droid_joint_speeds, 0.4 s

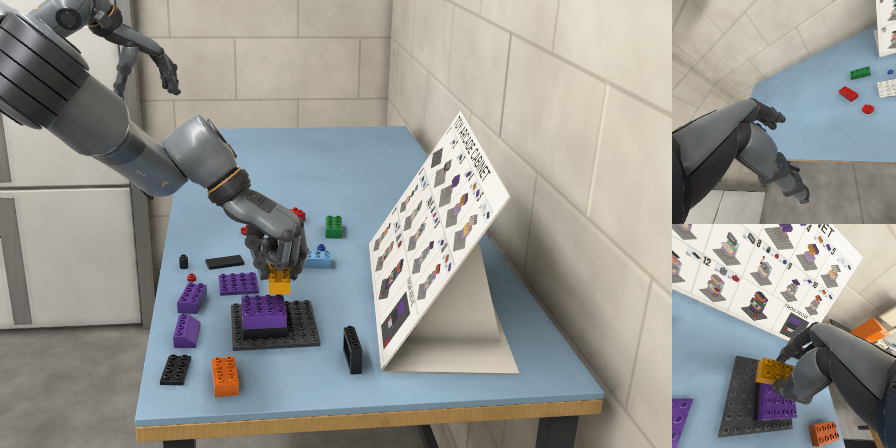R joints 13 79 -56 114 16 -67 119, 476 -414 91, 5 1 -100, 59 -80 3, 12, tips 14 27 123, 25 66 125, 6 45 64, -13 42 57. L joints 17 23 -30 123 6 -95 41, 528 121 248, 0 0 -100, -100 0 0, 96, tips 17 13 122, 29 -106 123, 6 -107 125, -18 -107 121. Torso joints 794. Base. Camera -115 -1295 617, 57 72 -39, 79 -61 2

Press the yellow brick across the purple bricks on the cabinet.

[-0.12, 0.07, 0.01, 0.02, -0.07, 0.06, 0.12, 0.99, 0.000, 0.000, 0.000, 0.000, 0.000, 0.000, 0.000, 0.000, 0.000, 0.000, 0.000, 0.000, 0.00, 0.00, 0.00, 0.00, 0.00, 0.00, 0.00, 0.00, 0.000, 0.000, 0.000, 0.000, 0.000, 0.000, 0.000, 0.000, 0.000, 0.000, 0.000, 0.000, 0.000, 0.000, 0.000, 0.000]
